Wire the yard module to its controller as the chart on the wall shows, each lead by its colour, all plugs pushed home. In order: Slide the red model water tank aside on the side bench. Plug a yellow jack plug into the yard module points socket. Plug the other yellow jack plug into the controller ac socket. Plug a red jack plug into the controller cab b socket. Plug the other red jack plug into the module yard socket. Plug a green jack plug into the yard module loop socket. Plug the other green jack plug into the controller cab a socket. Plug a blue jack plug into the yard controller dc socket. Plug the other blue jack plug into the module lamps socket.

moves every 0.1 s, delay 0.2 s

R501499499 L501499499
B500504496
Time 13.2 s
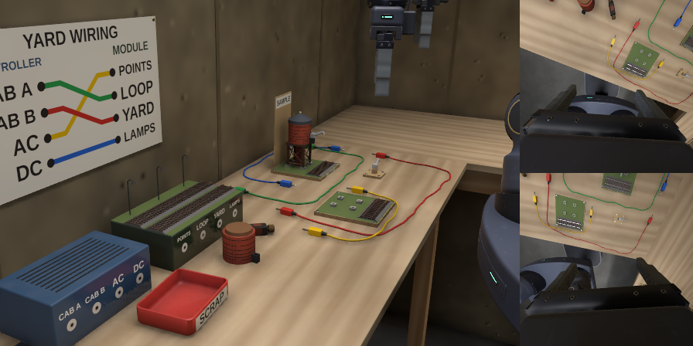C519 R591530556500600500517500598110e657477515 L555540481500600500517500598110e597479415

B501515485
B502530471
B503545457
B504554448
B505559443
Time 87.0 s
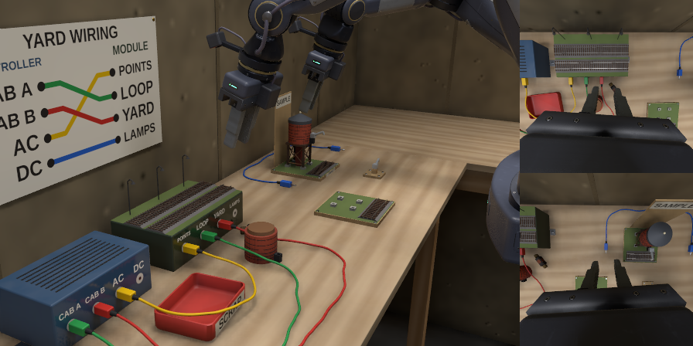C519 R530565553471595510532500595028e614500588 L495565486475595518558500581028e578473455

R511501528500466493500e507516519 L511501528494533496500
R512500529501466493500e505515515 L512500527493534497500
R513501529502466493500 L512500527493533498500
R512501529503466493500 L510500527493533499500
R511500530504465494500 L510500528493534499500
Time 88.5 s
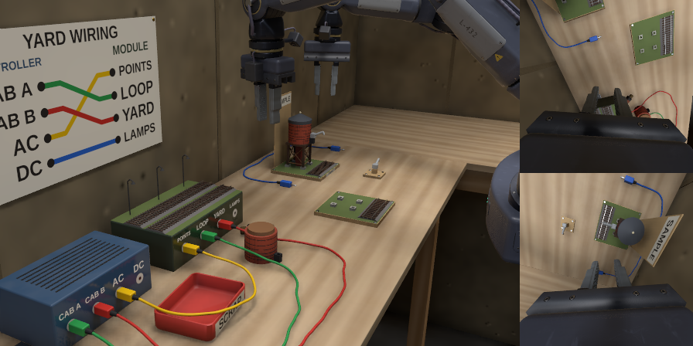C519 R546566601500600496400500504028e624515608 L510566531503600502562500421028e564489477

R510499530498465500500 L509500528501534498500
R511499530499465499500 L509500528501534498500
R510500529499466499500e495509500 L509500527500534498500
R510505528499467498500e494513500 L510505526500533498500
R510514526499469498500 L509514524500531498500
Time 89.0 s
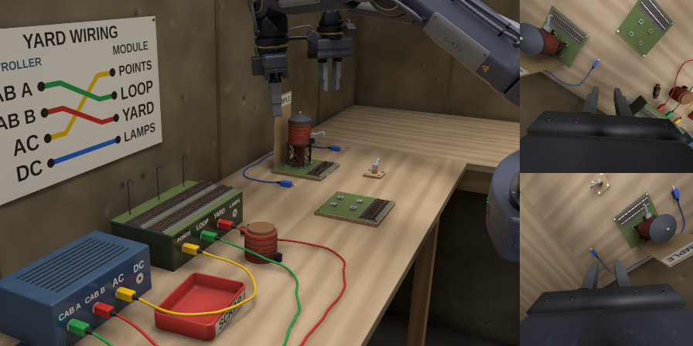C519 R551566617504600494418499442028e626518610 L514566546507600500503500400028e562498487

R508525518500477499500 L507525516500522499500
R506533509500486500500 L505534508500513499500
R504536503500494500500 L504536501
R502536499 L503536498
R502535497 L502535497
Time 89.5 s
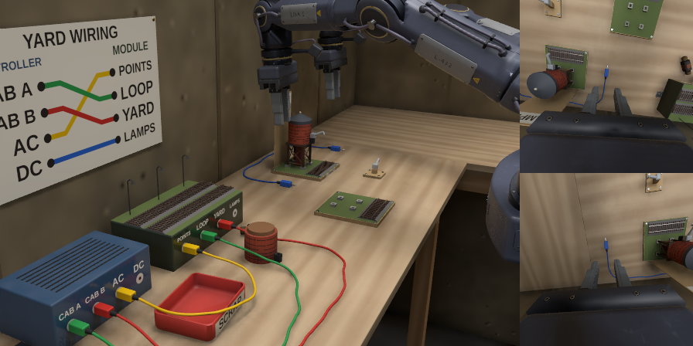C519 R555576629509599495453500412028e626525612 L518576557510599495458500409028e561509498

R502534497 L502535498
R502527498e500517503 L502528498
R502519498e499515502 L502519498
R501508499 L501509498
hold
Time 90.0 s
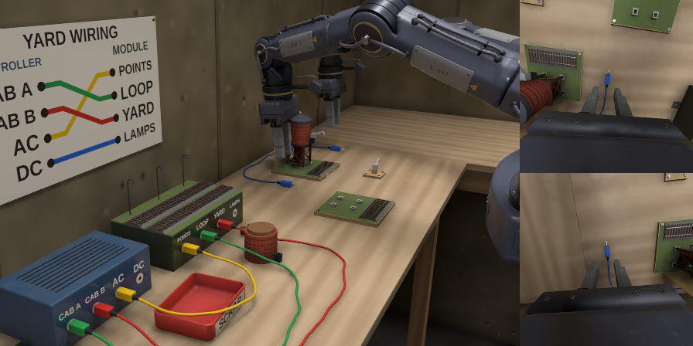C519 R556594629509599495454500411028e627533615 L519594557510599496457500410028e558515498

hold
hold
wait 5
R500499497 L500499497
hold
hold
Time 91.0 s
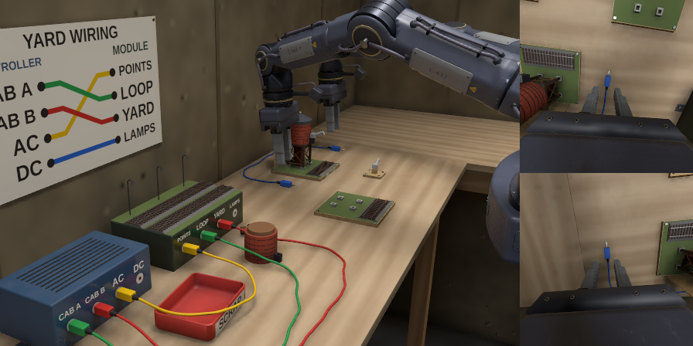C519 R556597629509599495454500411028e627535615 L519596557510599496458500409028e558516498

hold
R502504498 L502505498500501500500
R503510497 L502511497500502500500
R503517496 L502518496500503500500
R503521496 L502521495500503501500
R503521496 L503521496500502500500
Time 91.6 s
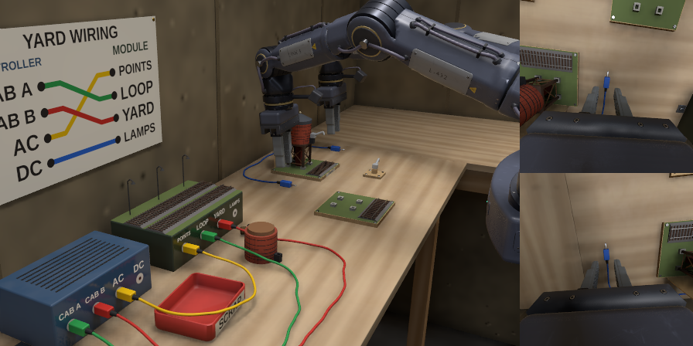C519 R556599628509599495454500411028e628536616 L519599556510599495456500410028e557517498

R503517497 L503517497500501500500
R502512498 L502513498
R502509499 L502509498
R501505499 L501505499
hold
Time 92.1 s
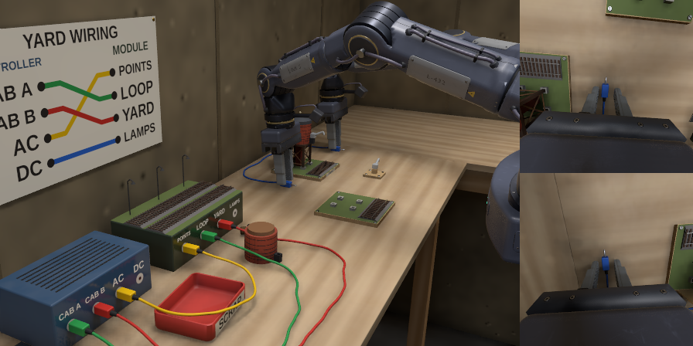C519 R557609627509599495454500411028e629540616 L520609555509599495453500412028e556520498

hold
R501499498500500500472 L501499498501500500472
hold
L500499498500500500500
L501499499
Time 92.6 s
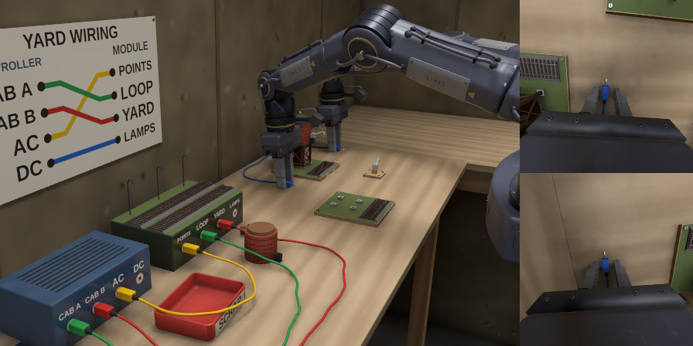C519 R557610627509599495454499411028e629541617 L520610555509599495453500412028e556521498

hold
hold
hold
hold
hold
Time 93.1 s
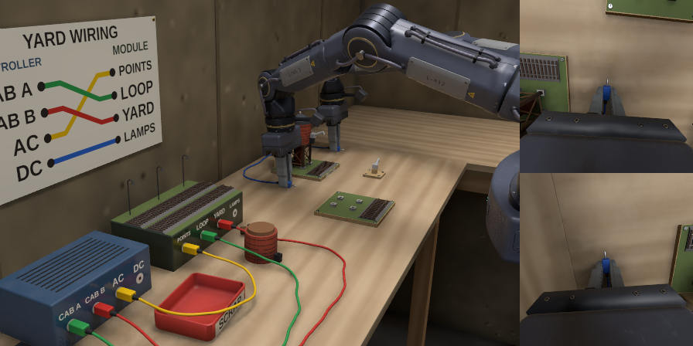C519 R557610627509599495454499411012e629541617 L520610555509599495453500412012e556521498

hold
R500491499 L499492499
R499482500 L499483499
R498469500501500502500e501488500 L498469499501500502500
R498459500502500503500e504482500 L498459499502500503500
R499450500503500505500e508476501 L498450499503500505500
R499445500504501507500e511471501 L499445498503500507500
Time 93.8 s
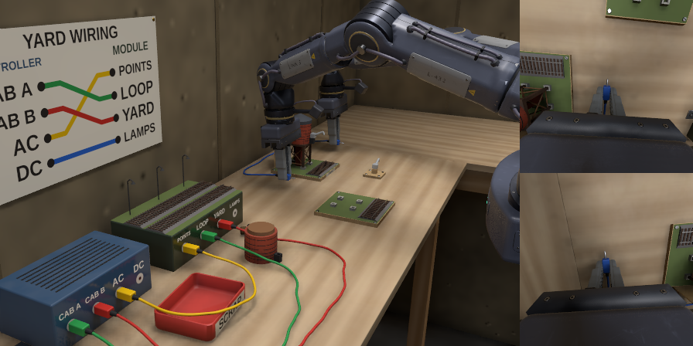C519 R556604627508600495454499411012e629537617 L519604555508600495453500412012e557517497

R500442500504501508500e513471501 L498441497504499508500
R500442500504501508500e512472499 L499443497504499508500
R499444500504501507500e510473496 L498445497504499507500
R499442500504500508500e509473495 L498442497504499507500
R499443499504500508500e508475494 L498443497504499508500
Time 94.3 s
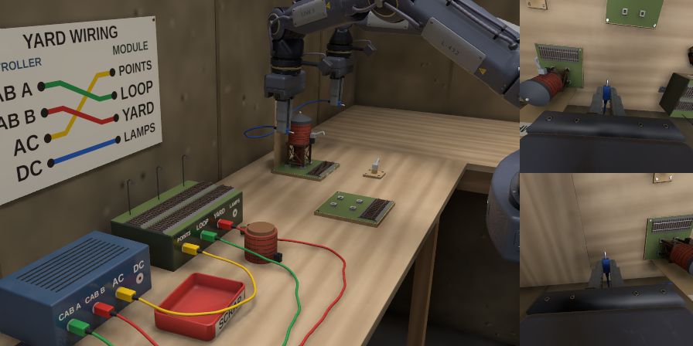C519 R556575628496600502453500412012e636522617 L518575554496600502454500411012e563498489

R500442500504501508500e507475492 L498442497504499508500
R502444498504502507500e506476491 L500444495504499508500
R504444495504503506500e507475489 L503444492503497507500
R512449484503508505500e511474490 L512449483502492505500
R521459474502513502500e517475491 L521460474501487502500
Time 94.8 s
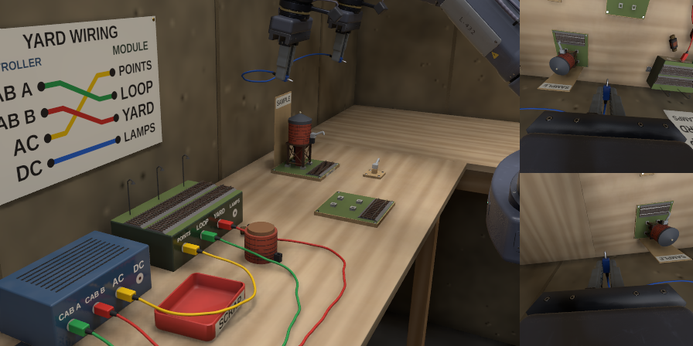C519 R556545628482598509451499413012e641508614 L517545553482598509456500410012e571485482

R530479465499517498500e520479493 L531479466500483498500
R534496457496521495500e519483494 L537496462498479494500
R531508453492526493500e511487494 L535509462498474490500
R523512452490529492500e502485489 L529512467499471487500
R511513455488531492500e492489489 L521513473500468486500
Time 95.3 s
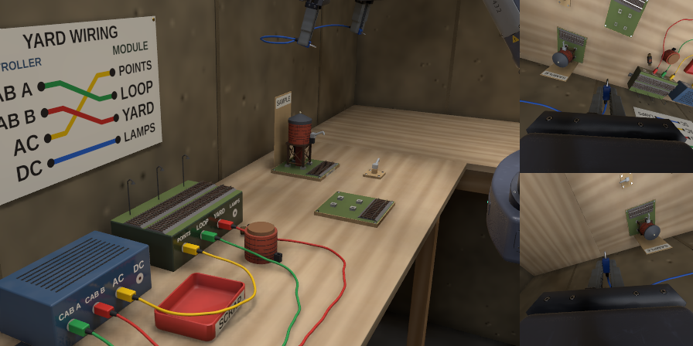C519 R567529614484598515431500428012e651496609 L529529539479598505480500402012e582472470

R501511458487532493500e485497493 L513511481502467486500
R493510461486533495500e481504497 L506510487504467486500
R488509463486533497500 L502509492506468487500
R484508464486533499500 L500508494507467488500
R483508466486533501500 L498507494508467489500
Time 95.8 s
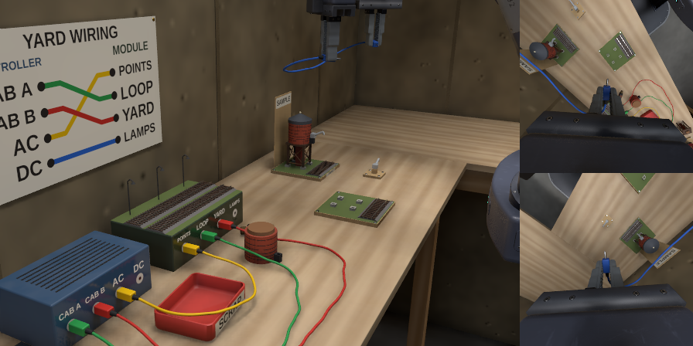C519 R572535591500600497403500476012e648491605 L539535527502600501537500407012e584470463

R483508469488533502500 L495508492508467492500
R484508472490534503500 L493508490508466494500e506496487
R485508475493535503500 L491508487506466496500
R485508478495536503500e503492495 L488508484505465498500
R486508481498535502500e500490491 L486509480503465499500
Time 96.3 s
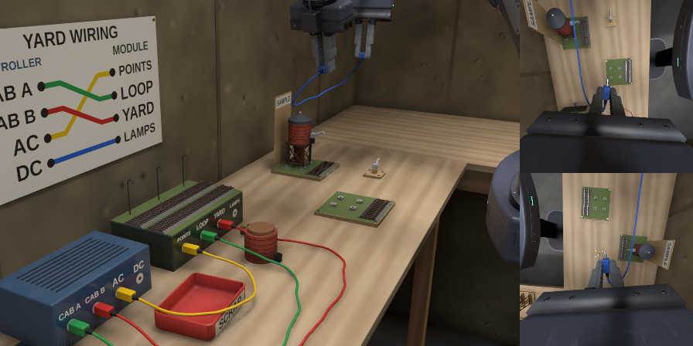C519 R563540574491597477407500537012e644492604 L536540524513597521584500446012e584470457

R488508483499535501500e498488487 L484509477501464500500
R490509486500535499500e495487484 L484509475499465500500
R491509489501536498500e491487482 L483509473497465500500
R493509490502536496500e486489482 L483509471496465499500
R495509492502536495500e483492481 L483509469495464499500
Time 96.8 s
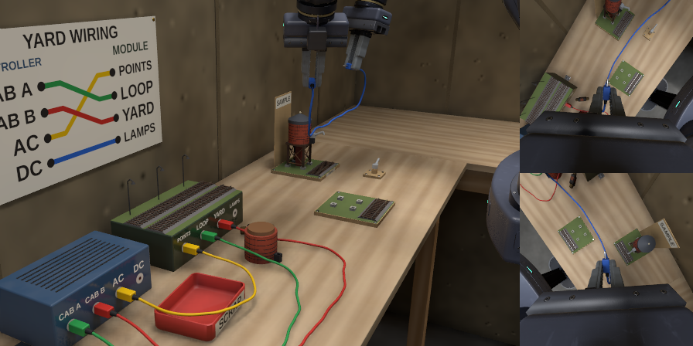C519 R555545565475596484448500585012e645486598 L529545513498595530600499508012e590467450

R496509493501535494500e480496482 L483508468494465497500
R497509494500535493500 L483509466493465496500
R498508494499532492500 L484509467494467495500
R499508494498530493500 L486508470495470494500
R499506495498523495500 L490505477496477495500
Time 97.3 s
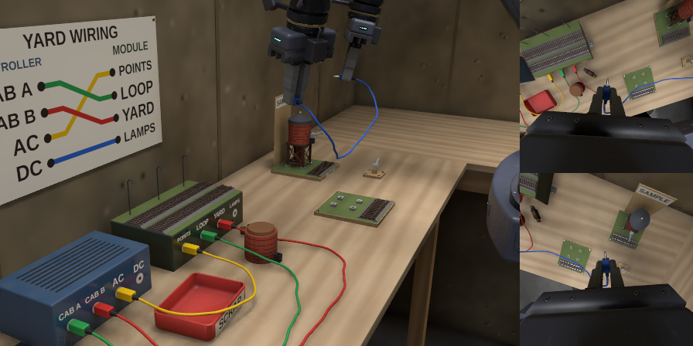C519 R552550561480598502511500599012e635482589 L519550497487598515574500567012e591466452

R500503497499515497500 L494503486497485497500
R501501499499507498500 L498501493
L501500498500498500500
hold
hold
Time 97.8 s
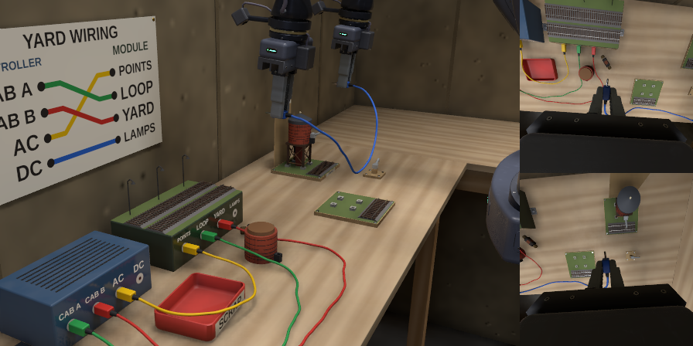C519 R551553559490599505545500589012e629483584 L514553486491599505546500589012e588468455

hold
hold
L501499501
R502499501
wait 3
R501500500 B500503500
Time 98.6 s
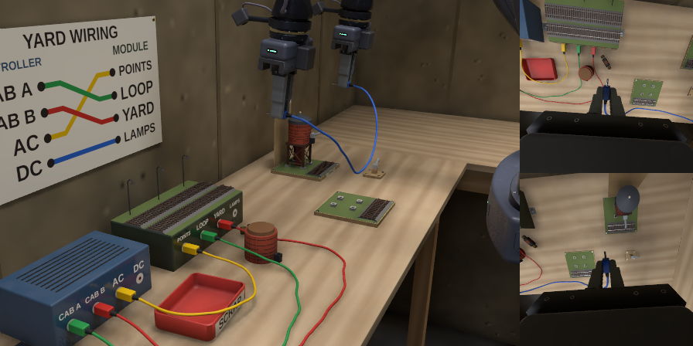C519 R551553559491599505545500589012e629483584 L514553487491599505545500589012e588468455

B500511500
B499523500
B499534500
B499544499
B499553499
